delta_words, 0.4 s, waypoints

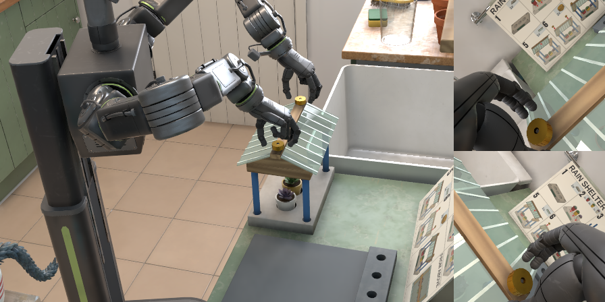R 44 803 1298, 0 100 0, 100 0 -4, 45, tips 12 11 104, 20 68 105, 6 68 106, -8 34 55, -18 33 50. L 113 803 1498, 0 100 0, -91 0 41, 45, tips 13 -10 104, 20 -68 105, 5 -68 106, -8 -34 56, -18 -33 50. Base. Camera 1043, -5 53 84, 100 8 0

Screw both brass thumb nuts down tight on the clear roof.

R left 15 up 51 near 2 open 1t500499500i500500500m500500500r500500499l501500500 L left 14 up 51 away 5 open 1t500500500i501499500m500500500r500500500l500500499
